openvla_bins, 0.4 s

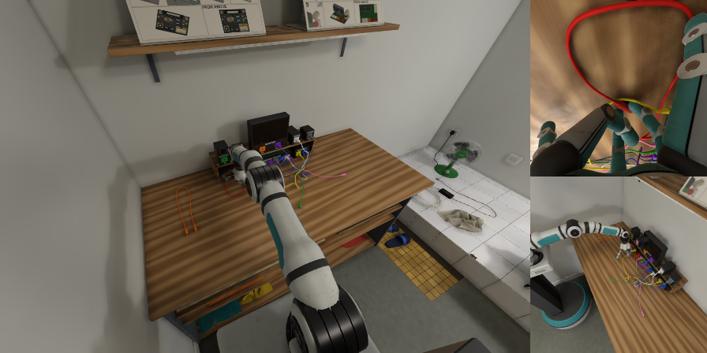R -110 46 1156, 9 64 77, 57 -66 48, 36, tips 0 28 100, 111 -37 130, 15 20 147, -15 19 146, -112 -36 130. Base. Camera 835, 0 -73 -68

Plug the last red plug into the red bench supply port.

128 128 128 128 128 128 47 128 128 128 128 128 128 125 125 128 130 125 128 128 128 128 128 128 128
